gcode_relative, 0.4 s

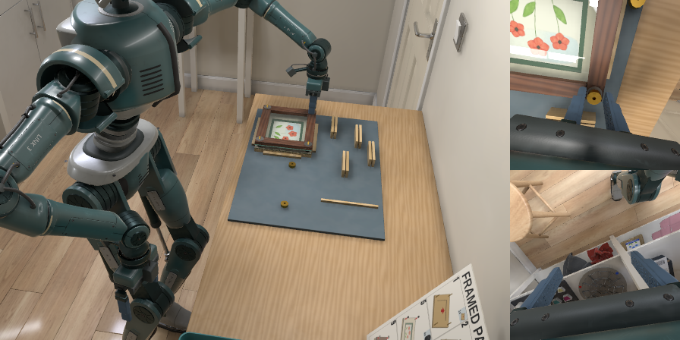R 222 -352 16, 0 -1 -100, 1 100 -1, 110. L 389 519 66, 0 0 -100, -12 99 0, 29. Base. Camera 702 -1020 1003, -25 75 -61, 94 34 4

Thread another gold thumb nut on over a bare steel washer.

T2 G91 G1 X-19.0 Y1.3 Z22.5 A0.0 B0.0 C14.8 S34.9
